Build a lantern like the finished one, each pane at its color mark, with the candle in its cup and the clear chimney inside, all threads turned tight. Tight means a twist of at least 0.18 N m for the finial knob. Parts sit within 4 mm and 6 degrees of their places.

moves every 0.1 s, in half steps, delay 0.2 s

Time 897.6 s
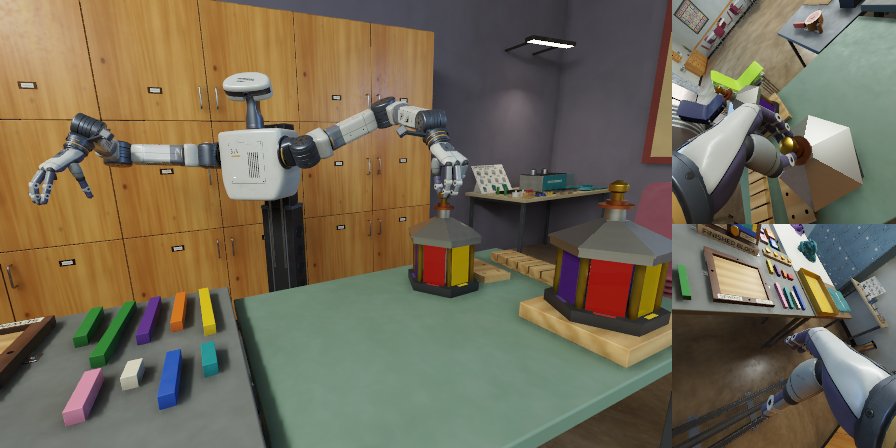C513 R307523472500600500465500406096t515488623i521606624m504606625r487607622l472604602e282492570 L572529466500600500484500599021t515473624i525437625m506437625r489457556l478458551e548468568

hold
L500498503
hold
hold
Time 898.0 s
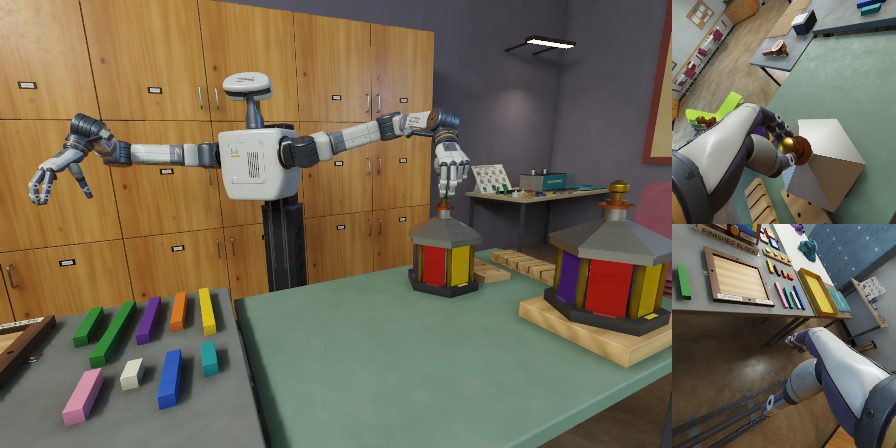C513 R307524472500600500465500406096t515488623i521606624m504606625r487607622l472604602e282492570 L572529466500600500506500600021t515473624i525437625m506437625r489457556l478458551e551476567

hold
L501498501500524500500i496517494
L501498501500546500500
L503500500500558500500
L503500500500556500500
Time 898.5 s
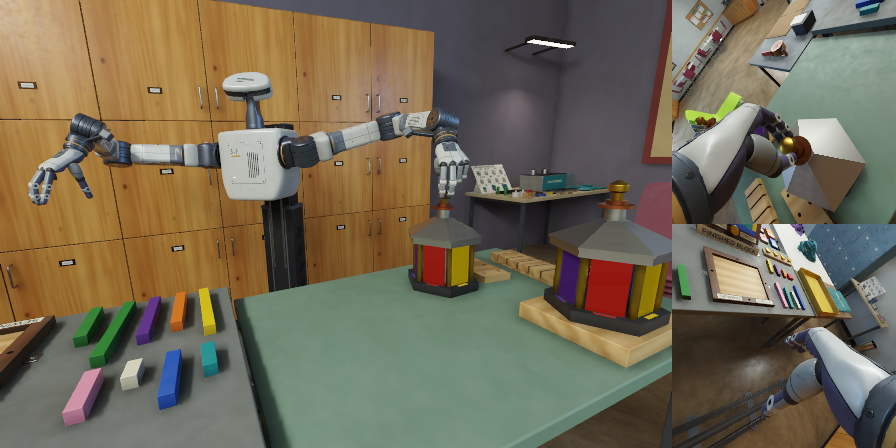C513 R307524472500600500465500406096t515488623i521606624m504606625r487607622l472604602e282492570 L572529466500600500515500599021t516473624i524437625m506437625r489457556l478458551e552479566

L500498500500538500500
hold
hold
hold
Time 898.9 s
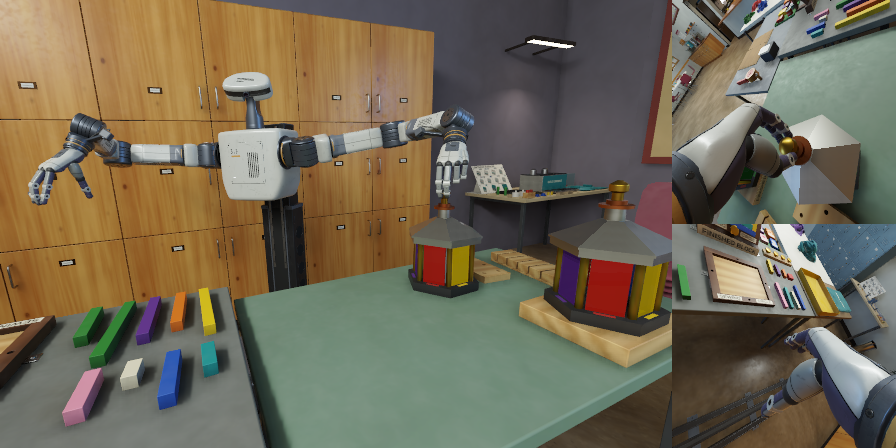C513 R307524472500600500465500406096t515488623i521606624m504606625r487607622l472604602e282492570 L572529466500600499544501590021t516473624i524437626m506437625r489457556l478458551e554485560

Lt499485496i498509497m500507497
L501500501t501500500i500501500m500501500
Lt500502500i500498500m500498500
Lt500504500i500496500m500496500
Lt499509500i500489500m500489500r500501502l500501501
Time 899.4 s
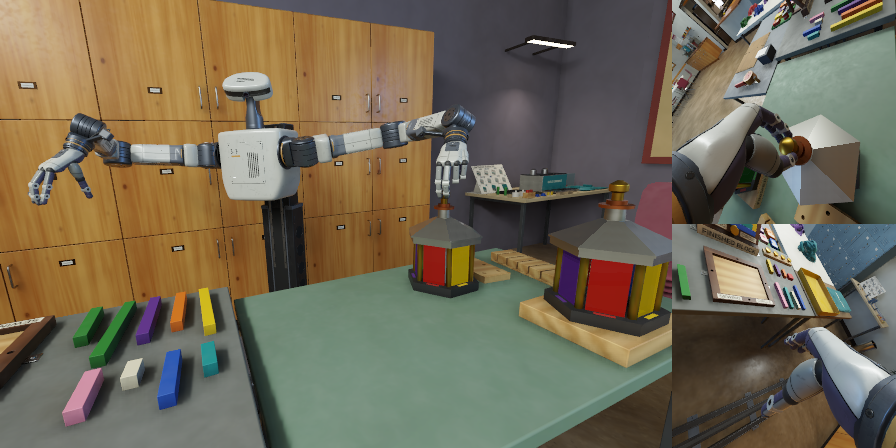C513 R307524472500600500465500406096t515488623i521606624m504606625r487607622l472604602e282492570 L572529466500600499544500590024t517475624i524435626m506436625r489457556l478458551e554485560

Lt498508500i499488499m500488500r501504504l501502505
Lt499505500i499490499m500489500r500501505l500501503
Lt499501500i500498499m500497500r500501503l501502505
Lm500501500r500499505l500500503
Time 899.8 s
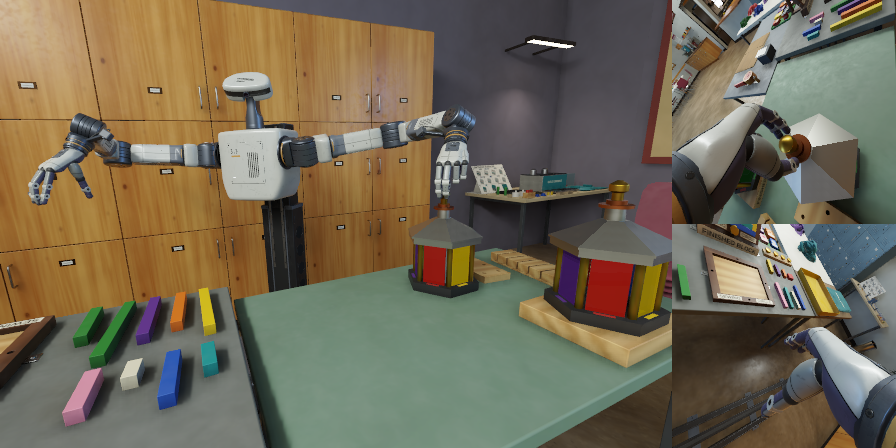C513 R307524472500600500465500406096t515488623i521606624m504606625r487607622l472604602e282492570 L572529466500600500544500590045t516482624i523423625m506423625r490460559l478459554e554485560

Li500503500
Ll500500502
Lt500499500r500500502
hold
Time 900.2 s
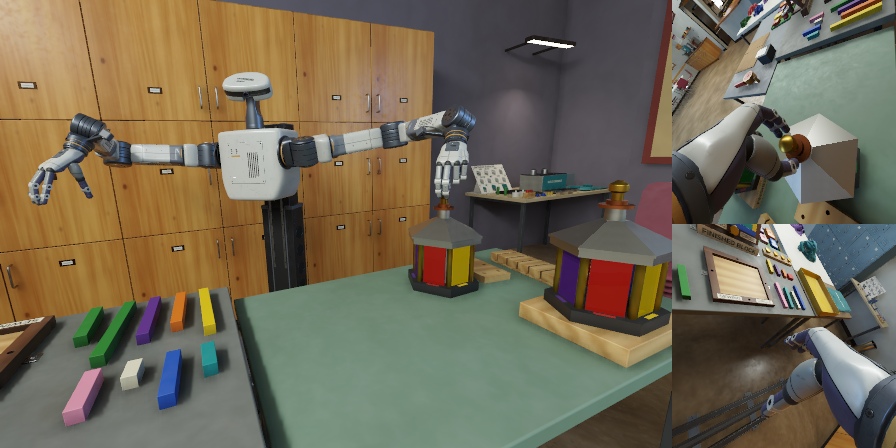C513 R307524472500600500465500406096t515488623i521606624m504606625r487607622l472604602e282492570 L572529466500600500544500590043t515482624i523425625m506424625r490459565l478460558e554485560

Lr500501501l501500501
Lr500501501
hold
Ll500501501
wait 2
Lt500496500i500504500m500505500
L500498500
Lt500496500i500504500m500505500
Lt499496500i500504500m500505500
